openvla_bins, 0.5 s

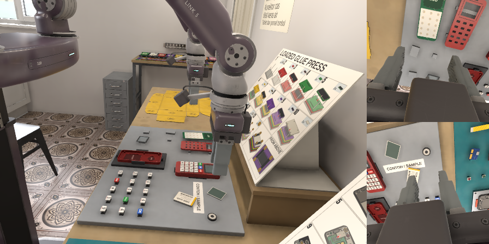R 74 86 510, -7 92 39, -3 39 -92, 34. L 34 -88 889, -6 92 39, 4 39 -92, 70. Base. Camera 1274, 7 -92 -39

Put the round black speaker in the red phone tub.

126 157 140 128 128 128 92 126 157 141 128 128 128 190 128 128 128
